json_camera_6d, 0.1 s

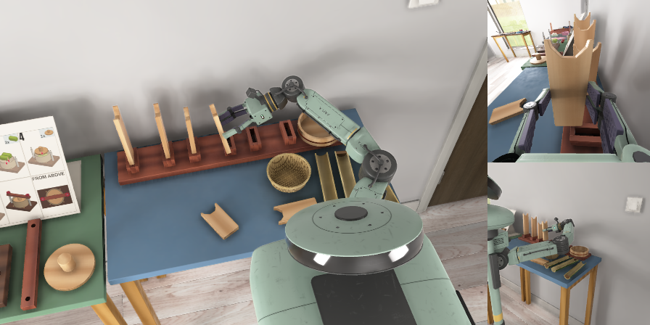R -58 -115 1582, -88 46 14, -26 -70 67, 61. Base. Camera 1341, -5 -61 -79
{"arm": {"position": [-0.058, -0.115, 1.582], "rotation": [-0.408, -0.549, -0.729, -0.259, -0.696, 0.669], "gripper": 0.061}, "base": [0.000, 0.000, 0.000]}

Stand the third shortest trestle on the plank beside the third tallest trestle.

{"arm": {"position": [-0.046, -0.134, 1.601], "rotation": [-0.297, -0.562, -0.771, -0.218, -0.747, 0.628], "gripper": 0.051}, "base": [0.000, 0.000, 0.000]}
